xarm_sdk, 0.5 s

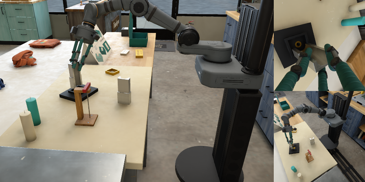R 770 143 152, 24 54 -81, -18 84 51, 36. Base. Camera 374 1202 566, 8 -89 -45, -100 -8 0
arm.set_servo_cartesian([769.7, 143.2, 152.1, 147.7, 17.3, -178.6])
arm.set_gripper_position(236)
base.move(0.0, 0.0, 0.0)

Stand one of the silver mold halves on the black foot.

arm.set_servo_cartesian([769.0, 144.6, 131.7, 148.0, 17.7, -178.5])
arm.set_gripper_position(173)
base.move(0.0, 0.2, 0.0)
